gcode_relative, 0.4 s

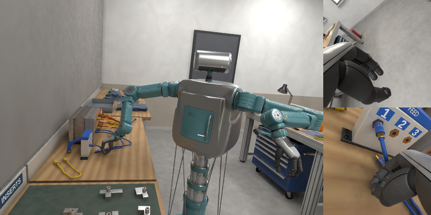R 417 -460 12, 9 0 -100, 28 -96 2, 0, tips 16 51 116, 21 57 122, 5 61 121. L 275 505 238, 0 0 -100, -34 -94 0, 28, tips 15 -26 125, 21 -68 126, 4 -68 125. Base. Camera 1207 596 633, -76 -61 -22, -64 77 8

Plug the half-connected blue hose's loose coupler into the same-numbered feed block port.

T1 G91 G1 X-12.1 Y28.2 Z36.3 A0.0 B0.0 C0.0 S56.4
T1 M100 (thumb) -4.1 -49.9 14.9
T1 M100 (index) 1.2 37.2 6.5
T1 M100 (middle) -0.7 23.9 4.0
T2 G91 G1 X0.0 Y0.0 Z0.0 A0.0 B0.0 C0.0 S27.5
